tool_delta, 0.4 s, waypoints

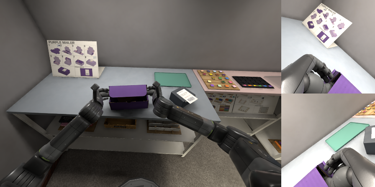R 41 442 486, -66 43 61, 70 7 71, 9, tips 15 37 123, 21 62 125, 4 60 124, -13 61 122, -27 63 109. L -183 440 466, 52 43 74, 84 -6 -55, 5, tips 17 -35 125, 22 -56 126, 4 -55 127, -12 -47 120, -27 -49 110. Base. Head -8 40. Camera 1348, 1 70 72, 100 -1 0

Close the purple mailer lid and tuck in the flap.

R484497478500499499515t500489502i499505501m500506501r500504500l500505500 L498503503497499501495t499481493i499508497m501512494r500500500l500500500 B500500500
